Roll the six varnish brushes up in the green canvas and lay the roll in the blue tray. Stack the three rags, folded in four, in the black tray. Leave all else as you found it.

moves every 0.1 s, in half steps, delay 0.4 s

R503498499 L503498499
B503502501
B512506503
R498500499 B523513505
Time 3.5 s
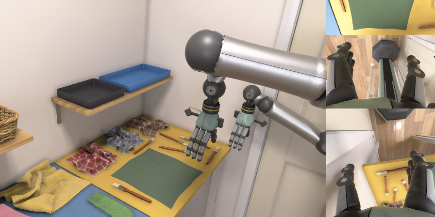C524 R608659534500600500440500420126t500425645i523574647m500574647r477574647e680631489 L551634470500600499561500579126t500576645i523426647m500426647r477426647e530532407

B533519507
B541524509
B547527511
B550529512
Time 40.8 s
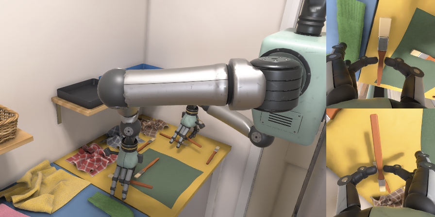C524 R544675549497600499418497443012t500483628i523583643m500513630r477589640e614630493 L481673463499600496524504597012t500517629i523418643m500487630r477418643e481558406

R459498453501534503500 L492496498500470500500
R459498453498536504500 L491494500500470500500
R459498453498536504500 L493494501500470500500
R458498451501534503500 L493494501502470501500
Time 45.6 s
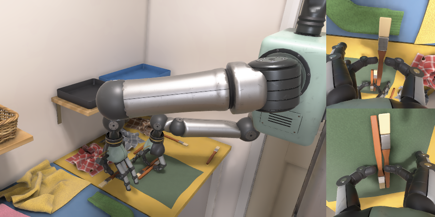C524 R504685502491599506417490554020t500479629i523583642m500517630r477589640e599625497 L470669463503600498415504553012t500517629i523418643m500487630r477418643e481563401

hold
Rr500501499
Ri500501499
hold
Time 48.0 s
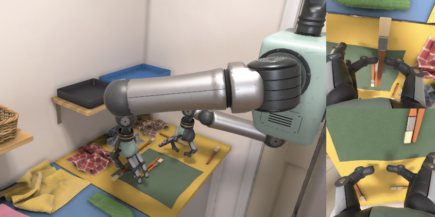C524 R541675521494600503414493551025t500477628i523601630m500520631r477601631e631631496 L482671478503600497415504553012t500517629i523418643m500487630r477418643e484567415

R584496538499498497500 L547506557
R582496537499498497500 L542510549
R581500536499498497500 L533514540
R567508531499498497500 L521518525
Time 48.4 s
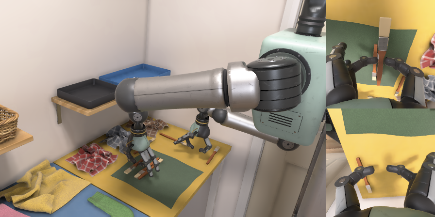C524 R560674530496600502413495549025t500477628i523601630m500520631r477601631e642630490 L492672492503600497415504553012t500517629i523418643m500487630r477418643e490569428

R548512521499498497500 L510520512
R528514511 L505518503
R512512504 L503510499
R504506500501500498500
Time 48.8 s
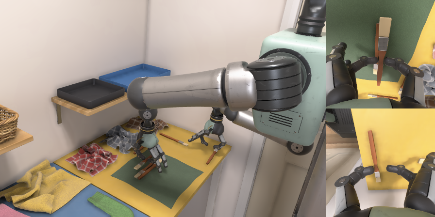C524 R576675539497600501412497548025t500477628i523601630m500520631r477601631e647629481 L499676501503600497415504553012t500517629i523418643m500487630r477418643e496572437

R501502498
hold
hold
hold
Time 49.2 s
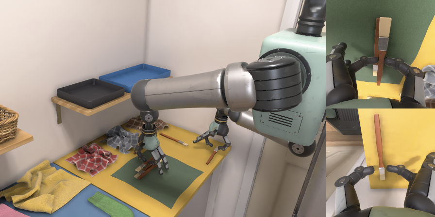C524 R580678540498600500412498547025t500477628i523601630m500520631r477601631e647629479 L500678502503600497415504553012t500517629i523418643m500487630r477418643e497574438

hold
R499498497 L499500497
L500500496
L500498496
hold
R502498496
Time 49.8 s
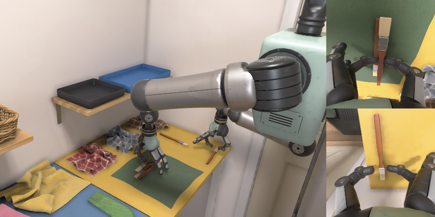C524 R580678540498600501412498547025t500477628i523601630m500520631r477601631e647629480 L500678502503600497415504553012t500517629i523418643m500487630r477418643e497574438

hold
R501504498 L501500498
R499514497 L500506500
R499524497500498500500 L500512500
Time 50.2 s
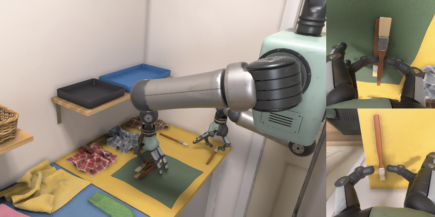C524 R580678540498600501412498547025t500477628i523601630m500520631r477601631e648629480 L499678501503600497415504553012t500517629i523418643m500487630r477418643e497574438

R498530499 L498516499
R498530499 L498518499
R499526497 L501516498
R501518498 L501510498
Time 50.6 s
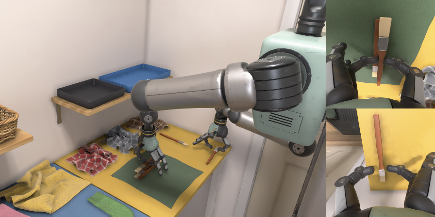C524 R580681540499600500412498547025t500477628i523601630m500520631r477601631e647629479 L499680502503600497415504553012t500517629i523418643m500487630r477418643e498574438

R501510498 L501504498
R501506498 L501502498
hold
Rt500501501
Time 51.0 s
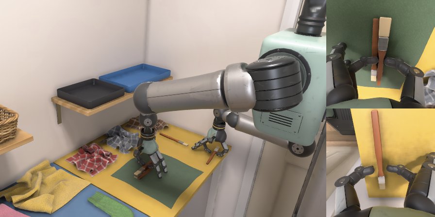C524 R579687540498600500412498547025t500477628i523601630m500520631r477601631e647629479 L499684502503600497415504553012t500517629i523418643m500487630r477418643e499576439

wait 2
Rt500503501m500497501r500502498 Lt500499499m500502499
Rt500504500m500495500 Lt500499500m500501500
Lt500501500m500499500
Rt500504500m500495500 Lt500501500
Rm500495501 Lt500502500m500499500
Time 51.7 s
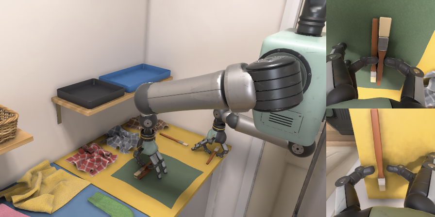C524 R579687540498600500412498547025t500478628i523601630m500520630r477601631e646629479 L499684502503600497415504553012t500517629i523418643m500487630r477418643e499577440

Lm500499500
Rt500498500m500499500 Lt500506500i500499499m500494499r500499499
Rt500500499i500500499m500497498r500501499 Lt500504500i500490494m500494500r500490494
Rt500501499i500497503m500496497r500497502 Li500488493r500487492
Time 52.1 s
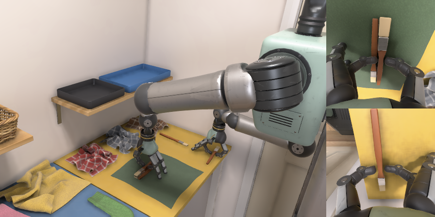C524 R579687540498600501412498547015t500482628i523601630m500514630r477600631e646629479 L499684502503600497415504553015t500519629i523418643m500486630r477418643e499577440

Ri500494505r500495504 Li500488493r500487492
Rt500503500i500494505m500496499r500494505 Li500490493r500490493
Ri500494505r500495504 Li500491493r500492494
Ri500494504r500495504 Lr500494495
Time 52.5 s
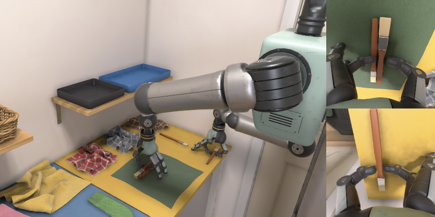C524 R579687540498600501412498547014t500482628i523600632m500513630r477600632e646629479 L499684502503600497415504553024t500522629i523411639m500480630r477410639e499577440

Rt500503499i500494504m500495499r500495504 Li500495496
Rm500495498
Rt500504499i500493505 Lr500498498
Lr500497497
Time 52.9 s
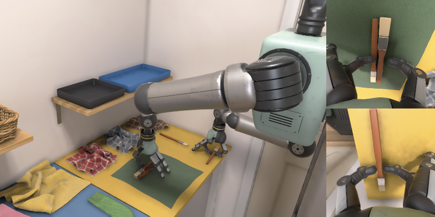C524 R579687540497600501412497547013t500482628i523597634m500513630r477597634e646629478 L499684502503600497415504553026t500523629i523400631m500480630r477399630e499577440

hold
R505504496
hold
hold
